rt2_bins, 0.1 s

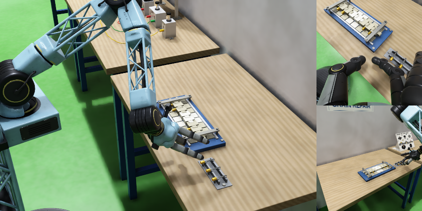R 521 -360 109, 60 30 -75, 47 -88 3, 16, tips 0 -22 175, 30 124 158, 0 17 176, -30 123 158. Base. Camera -205 -1474 1138, 43 72 -55, 85 -52 -2

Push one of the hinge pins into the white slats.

0 131 110 127 127 132 103 229 128 128 128 128 128 128 128 128 128 128 128 128 128 128 128
